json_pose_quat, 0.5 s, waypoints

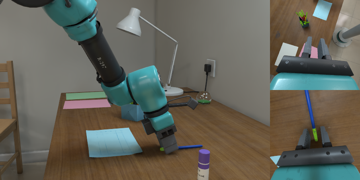R 805 -138 18, 33 -9 -94, -24 -97 0, 32. L 735 413 325, 5 -77 -63, -100 1 -9, 21. Camera 407 -750 327, 42 88 -21, 90 -43 0
{"right": {"position": [0.805, -0.138, 0.018], "rotation": [0.023, 0.978, -0.119, 0.171], "gripper": 0.032}, "left": {"position": [0.735, 0.413, 0.325], "rotation": [0.273, 0.623, -0.654, 0.330], "gripper": 0.021}}

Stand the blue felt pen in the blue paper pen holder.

{"right": {"position": [0.805, -0.138, 0.015], "rotation": [0.022, 0.978, -0.119, 0.172], "gripper": 0.001}, "left": {"position": [0.735, 0.414, 0.325], "rotation": [0.273, 0.624, -0.654, 0.330]}}
